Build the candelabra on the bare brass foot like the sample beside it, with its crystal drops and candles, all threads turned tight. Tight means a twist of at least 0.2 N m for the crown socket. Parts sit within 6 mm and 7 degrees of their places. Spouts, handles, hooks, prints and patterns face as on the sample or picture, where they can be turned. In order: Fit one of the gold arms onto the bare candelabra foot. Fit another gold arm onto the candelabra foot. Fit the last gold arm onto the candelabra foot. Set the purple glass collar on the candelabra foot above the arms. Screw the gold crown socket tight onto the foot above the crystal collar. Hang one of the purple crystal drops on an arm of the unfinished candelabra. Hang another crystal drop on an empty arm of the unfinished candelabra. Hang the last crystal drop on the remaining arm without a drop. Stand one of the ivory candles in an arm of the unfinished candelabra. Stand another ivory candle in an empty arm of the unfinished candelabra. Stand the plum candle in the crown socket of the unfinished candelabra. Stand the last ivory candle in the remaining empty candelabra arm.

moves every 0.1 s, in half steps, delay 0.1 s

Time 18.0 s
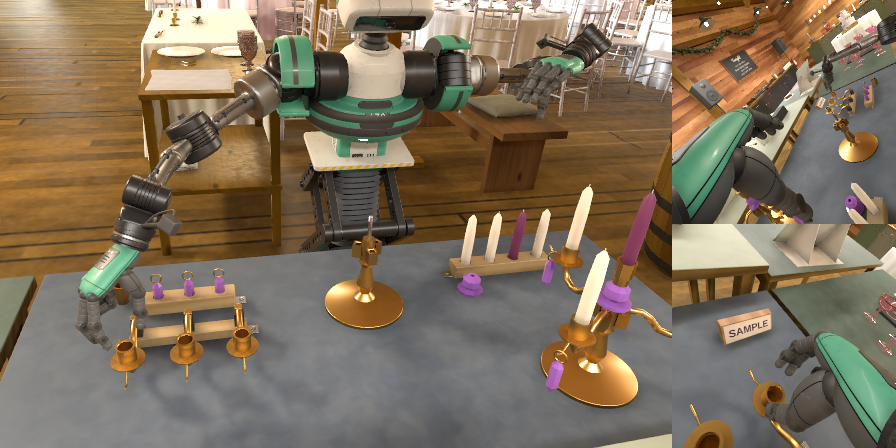C529 R421648420516597485428501431049t515514624i525578627m506576626r490541563l479539558e430606531 L610581533463586466563550559096t515512623i521394624m504394625r487393622l472396602e651590636

Rt500499500m500505500r500500502l500500501
hold
R500502500t500507500i500497500m500497500
R496510503501502498500i500496500m500495500
R493522505502504497500i500495500m500495500
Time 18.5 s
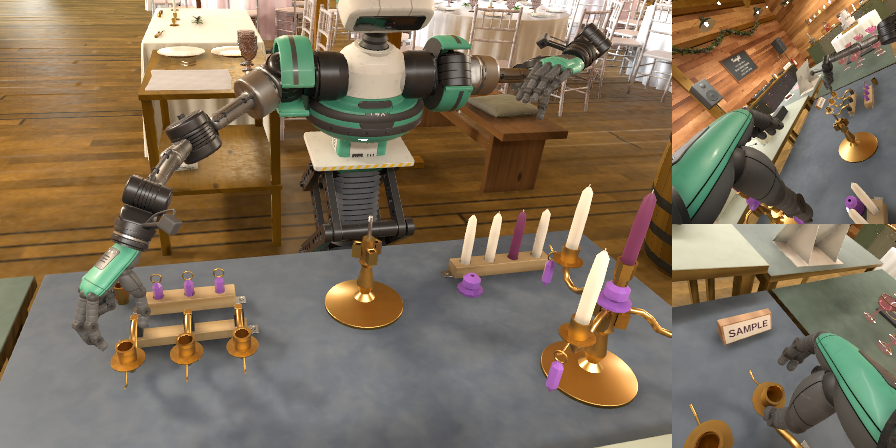C529 R421648421516597485428501431054t515512624i523582626m506582625r490541565l478539560e429606531 L610581533463586466563550559096t515512623i521394624m504394625r487393622l472396602e651590636

R493534505t500504500i500495500m500495500
R494540503501502498500t500504500i500494500m500495500
R496536503i500494500m500495500
R499528502t500504500i500493500m500495500
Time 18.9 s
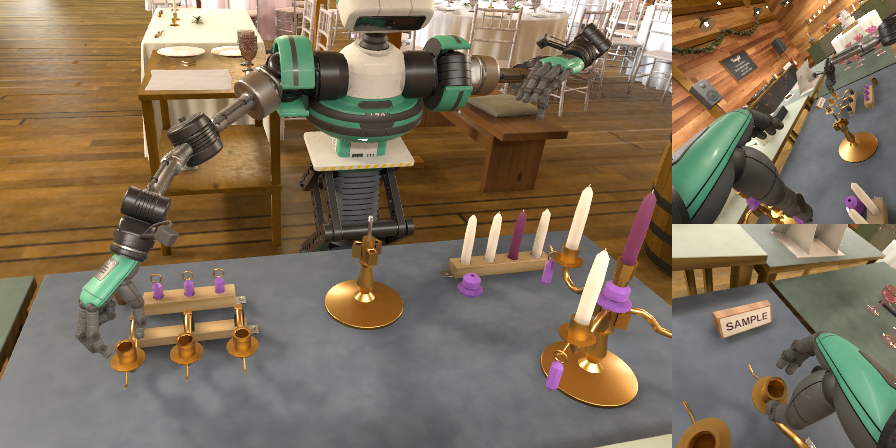C529 R419655421518597485426503432041t515519624i524575626m506575625r490541565l478539560e430608531 L610581533463586466563550559096t515512623i521394624m504394625r487393622l472396602e651590636

R500514500t500504500i500493500m500495500
Rt500501500i500493500m500495500
R500500500t500499500i500493500m500495500
Ri500493500m500495500
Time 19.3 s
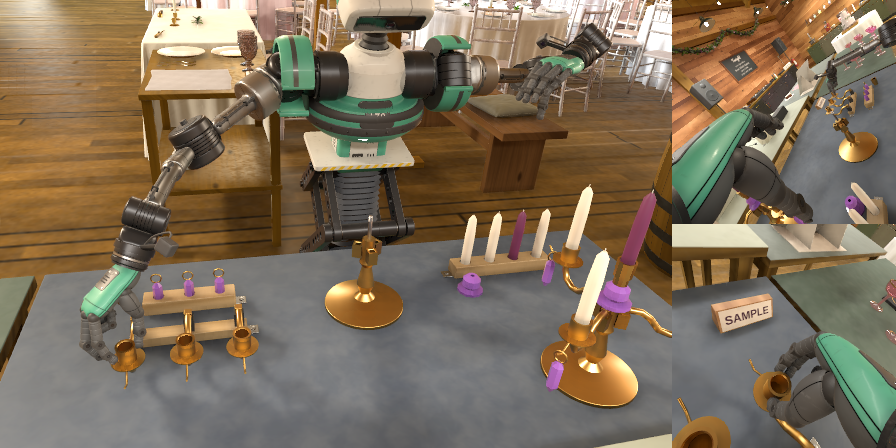C529 R419659422518597485426504433031t515522625i524566626m506569625r490541565l478539560e431609531 L610581533463586466563551559096t515512623i521394624m504394625r487393622l472396602e651590636

Ri500493499m500495500
Ri500499499m500495500
Rm500495500
Rm500495500
